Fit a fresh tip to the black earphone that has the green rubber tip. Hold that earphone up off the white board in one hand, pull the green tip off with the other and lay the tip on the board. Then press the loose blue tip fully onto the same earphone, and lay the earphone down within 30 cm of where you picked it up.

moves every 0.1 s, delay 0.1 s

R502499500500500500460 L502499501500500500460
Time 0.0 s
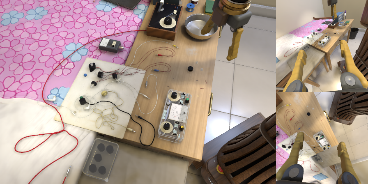C558 R561620366500600500547500412100e590493376 L577611254458525587590497544100e650536206

R499499501500502500460 L500499502501499499460
R494499501499506501460 L497498505502498496460
R484500500498514503460 L492496512505495491460
R474500500497523504479 L485495519508492485464
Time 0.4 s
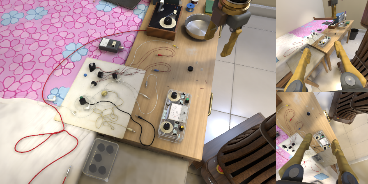C558 R560619366500600499544499410048e590493376 L576611255457525587589494545062e650536206

R463500499496532505500 L479493525511490480500
R457500499495538506500 L475492529514488477500
R452499499494542506500 L473492531516487475500
R451499499493543506500 L473491532517486475500
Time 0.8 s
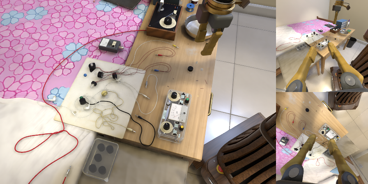C558 R548620365494600496511497401038e587495376 L569609263453523585580470552035e645535209

R450499499492543506500 L473492532517486474500
R450499499491543506500 L472491532517486474500
R450499499490543505500 L472491532518487475500
R450499498489543505500 L472491532518487475500
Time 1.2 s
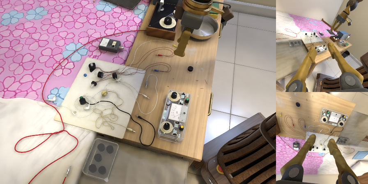C558 R534620364487599493470489405038e582498375 L561607271448521583562443554035e638535214

R450499498488543505500 L473491532519487476500
R450499498488542504500 L473491533520487476500
R450499499487542504500 L473491533520487476500e473510524
R450499499486542503500 L472491533521488476500
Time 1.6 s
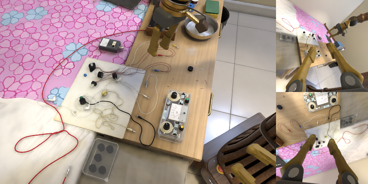C558 R516620363477597489427475436038e576503373 L550604282441518579533416544035e632536219

R450499498484542503500 L472492532521488476500
R451499498483541503500 L473492533522488477500
R451498498483541503500 L473491532522488477500
R451498499482540503500 L473491533522489478500
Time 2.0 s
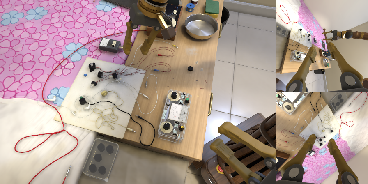C558 R499620362469594485408467480038e570509371 L540601292436516575504403524035e626538225

R451498499481540502500 L473490533523489478500
R451499499480540502500 L474491533523489478500e478518525
R451499499479539501500 L474491533524489478500e479518526
R451499499478539501500 L474490533524490479500
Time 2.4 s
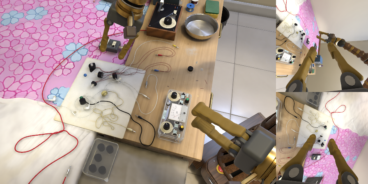C558 R483620361461590482410467529038e564516368 L530599302431513571479402498035e620541231

R452498499477538500500 L474490533524490479500
R452498498476538500500 L475490534525490480500
R455498499477536500500 L476491533524491481500
R458499499478534500500 L477491531524491482500
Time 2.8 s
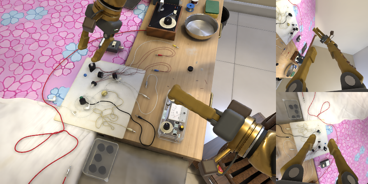C558 R467620360453586478432481570038e558526365 L521596312426511567459414469035e614545238

R465499500481528500500 L481492526520493485500
R475499500485521500500 L487493520515494489500
R486498500490513500500 L494495513510497493500
R494498501
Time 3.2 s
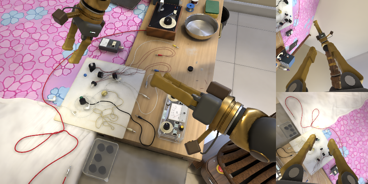C558 R455620359448582476456498590038e554537364 L514594320423509563450430448035e610550245

hold
hold
hold
hold
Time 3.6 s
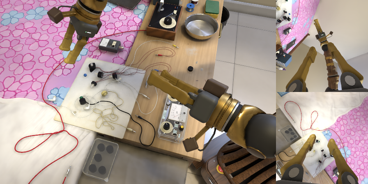C558 R453620359447581476459501591038e553539364 L513594320422508563449433446035e610551246

hold
hold
R504498502 L505497503
R505497503
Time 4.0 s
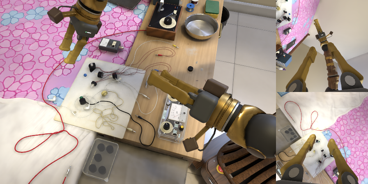C558 R453620359447581476459500591038e553539364 L513594320422508563449433446035e610551246

hold
L505497503
hold
hold
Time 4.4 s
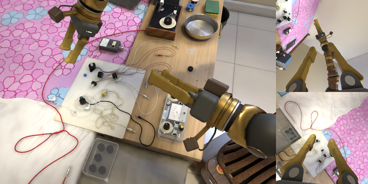C558 R454619359447581476459500591038e553538365 L513594320422508563449433446035e610551246

hold
R503500502 L504499503
R503504502e494527495 L504503503e497515503
R503511502e494533495 L504510503e498522503
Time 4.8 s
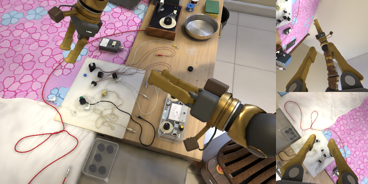C558 R454619359447581476459500591038e553538365 L513594320422508563449433446035e610551246

R504518502e494539495 L505517503e498529502
R504524501e494545496 L504523502e498537500
R504529502e494549497 L504528502e498542500
R503530502e494550497 L504529502e498543500
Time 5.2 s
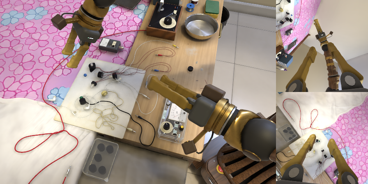C558 R454626359447581476459500591038e553543364 L513600321423508563449433446035e610555247

R503527502e494548497 L504526503e498540500
R503523502e495545497 L504523503e498537500
R503523501e495545497 L504523502e498537500
R503522502e495544497 L504521502e498536500
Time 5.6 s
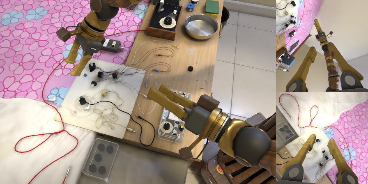C558 R454635359447581476459500591038e553552364 L513609321423508563449433446035e609564247

R503522502e495544497 L504521502e498536500
R503522502e495544497 L504521502e498536500
R504522502e495544497 L504522502e498536500
R503525501e495545497 L504524502e498538500
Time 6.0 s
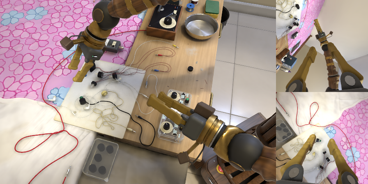C558 R454643359447581476459500591038e553560364 L513617321423508563449433446035e609572247

R503522501e495543496 L504521502e499536501
R503521501e495543496 L504521502e498535500
R503520502e496542496 L503520502e498534501
R503521502e496542497 L504521502e498535501
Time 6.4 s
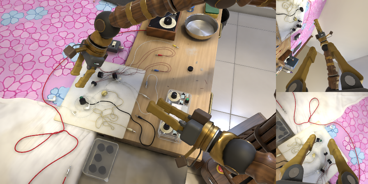C558 R454650359447581476459500591038e553568364 L513624321423508563449433446035e609580246

R503523502e495543497 L503522502e498536501
R503522502e495542497 L504521502e498535500
R503521501e495540497 L503520502500499500500e499534501
R503519501e496539497 L504518502e498532500
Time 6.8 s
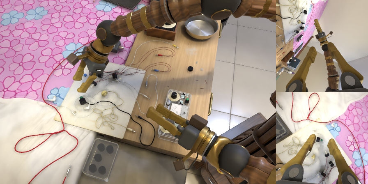C558 R454658359447581476459500591038e552576364 L513632321423508563449433446035e609587246

R504518501e496539497 L504518502e499532501
R504521502e496542497 L504521502e499535500
R503522502e496543497 L503522502e499536500
R503520501e496541497 L503520502e499534500
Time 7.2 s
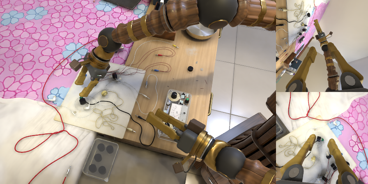C558 R454664359447581476459500591038e553583364 L513639321422509562449433445035e609594247

R503514501e496536496 L503513502e499529500
R503507501e496529496 Le499522500
Re496523497
hold
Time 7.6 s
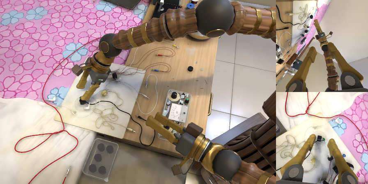C558 R454669359447581476459500591038e553589364 L513643321422508562449433445035e610600247

hold
hold
hold
hold
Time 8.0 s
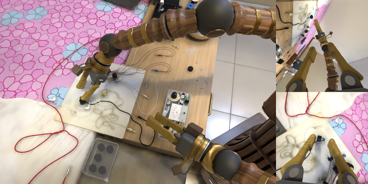C558 R454669359447581476459500591038e553589364 L513643321422509562449433445035e610600247

hold
hold
hold
hold
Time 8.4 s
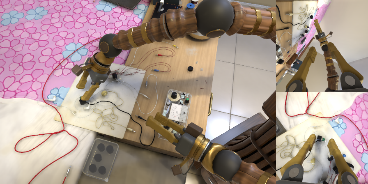C558 R454669359447581476459500591038e553589364 L513643321422509562449433445035e610600246

R501502500500500500497
R498507499
R495513498 L503499502
R493518497500499501500
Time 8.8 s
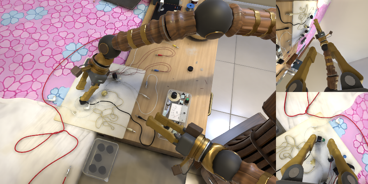C558 R453671358447581476459500591035e552591364 L513643321422509562449433445035e610600246

R495519497
R498517499
R501512500
R502507501
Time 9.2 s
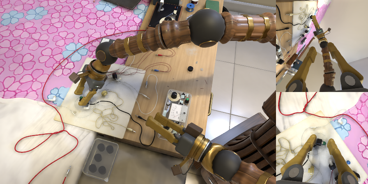C558 R450677357447581475458500591035e550598364 L513644321422509562449433445035e610600247

R503504501
hold
R504499502
hold
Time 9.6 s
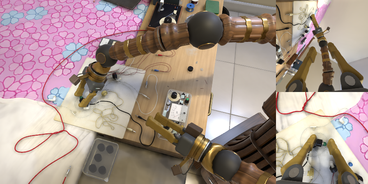C558 R450679357447581475458500591035e550600365 L513644321422509562449433445035e610600247

R504498502500500500483
hold
hold
hold
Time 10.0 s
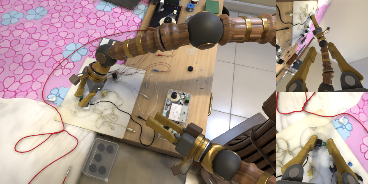C558 R450679357447581475458500591028e550600365 L513644321422509562449433445035e610600247

hold
hold
hold
hold
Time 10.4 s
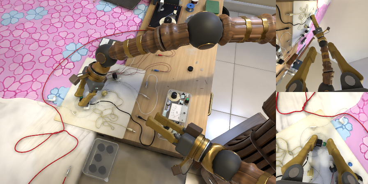C558 R450679357447581475458500591028e550600365 L513644321422509562449433445035e610600247

hold
hold
hold
hold
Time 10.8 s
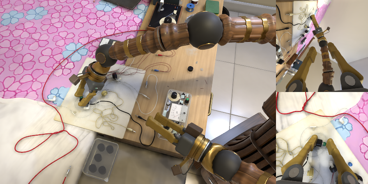C558 R450679357447581475458500591028e550600365 L513644321422509562449433445035e610600247

hold
hold
hold
hold
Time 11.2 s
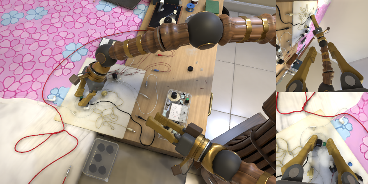C558 R450679357447581475458500591028e550600365 L513644321422509562449433445035e610600247

hold
hold
hold
hold
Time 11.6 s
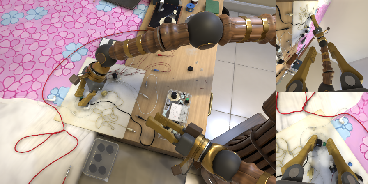C558 R450679357447581475458500591028e550600365 L513644321422509562449433445035e610600247

hold
hold
hold
hold
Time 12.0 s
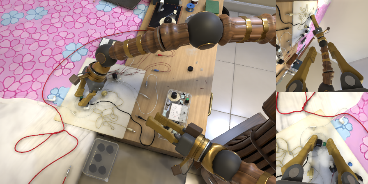C558 R450679357447581475458500591028e550600365 L513644321422509562449433445035e610600247

hold
hold
hold
hold
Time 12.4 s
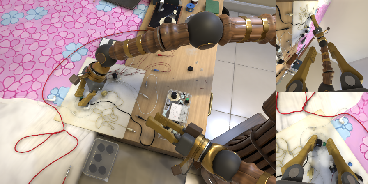C558 R450679357447581475458500591028e550600365 L513644321422509562449433445035e610600247

hold
hold
hold
hold
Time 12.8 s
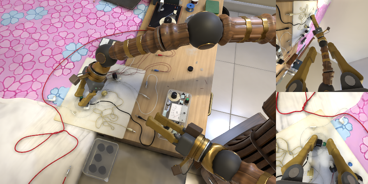C558 R450679357447581475458500591028e550600365 L513644321422509562449433445035e610600247

hold
hold
hold
hold
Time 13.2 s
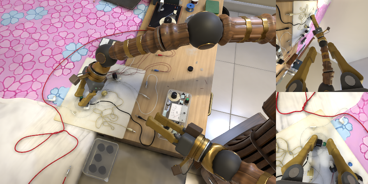C558 R450679357447581475458500591028e550600365 L513644321422509562449433445035e610600247

hold
hold
hold
hold
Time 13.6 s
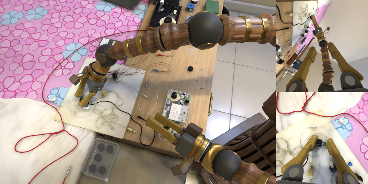C558 R450679357447581475458500591028e550600365 L513644321422509562449433445035e610600247

hold
hold
hold
hold
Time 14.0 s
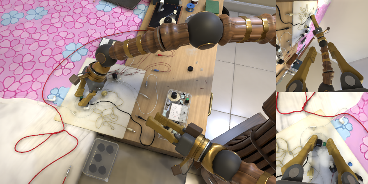C558 R450679357447581475458500591028e550600365 L513644321422509562449433445035e610600247

hold
hold
hold
hold
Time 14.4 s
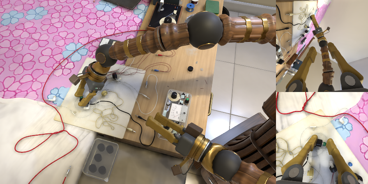C558 R450679357447581475458500591028e550600365 L513644321422509562449433445035e610600247

hold
hold
hold
hold
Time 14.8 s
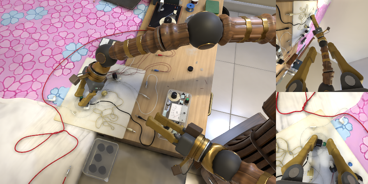C558 R450679357447581475458500591028e550600365 L513644321422509562449433445035e610600247

hold
hold
R504498502
R503497503
R500494506500501501500
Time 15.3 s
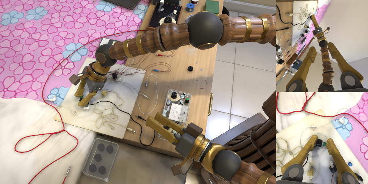C558 R450679357447581475458500591028e550600365 L513644321422509562449433445035e610600247

R494491512499503504500
R488488519498506507500
R481488527497510511500
R475488534496513514500
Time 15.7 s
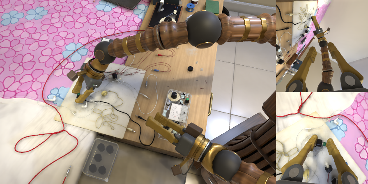C558 R446676361443579476461500592028e550601366 L513644321422509562449433445035e610600247

R472488539496515517500
R471486541495516518500
R473481540495514519500
R476473538495512520500
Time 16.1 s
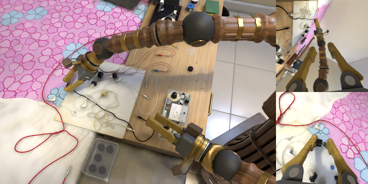C558 R435673372428567483476499597028e548607373 L513644321422509562449433445035e610600247

R480463535496509521500
R486455532496506522500
R494456524496503519500
R503462516496500516500e503491520
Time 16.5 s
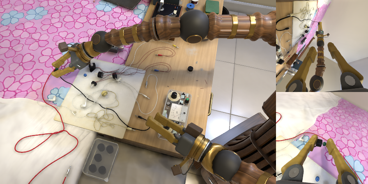C558 R426662382414549487485501599028e548612381 L513644321422509562449433445035e610600247

R509469507496498512500
R518475497494494510500
R526479487493491508500
R534481479491487506500e510475525
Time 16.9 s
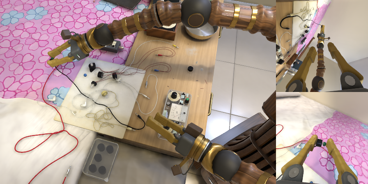C558 R426653384408536482482504598028e549605390 L513644321422509562449433445035e610601247

R542483471489484504500
R548484466487481502500
R551485463486480502500
R552487461486479501500
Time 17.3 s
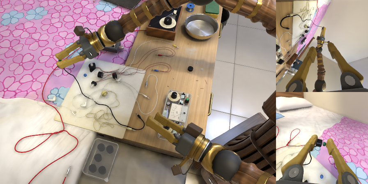C558 R437648377411529464467515593028e553594401 L513644321422508562449433445035e610601246

R552489461486478501500
R552492462486478501500
R552496462486478501500
R552499462486478500500 L502499502
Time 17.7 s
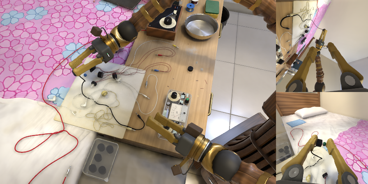C558 R453645365422520441447528580028e559589410 L513644321422508562449433445035e610601246

R551500462486478500500e495509496 L500502502
R551501462486478500500e492511492 L495506504
R551501463486478501500 L488512505
R552502463486478501500 L482515507
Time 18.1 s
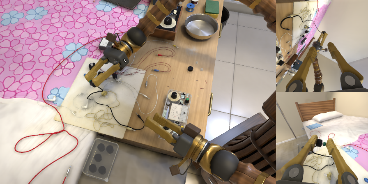C558 R468645353437509423431539561028e561589414 L511645321422508562449433445035e609602247

R552502464485477500500 L478517510
R551502465486478500500 L479513513
R549502467487479500500 L483507515
R544502471489481500500 L489501515
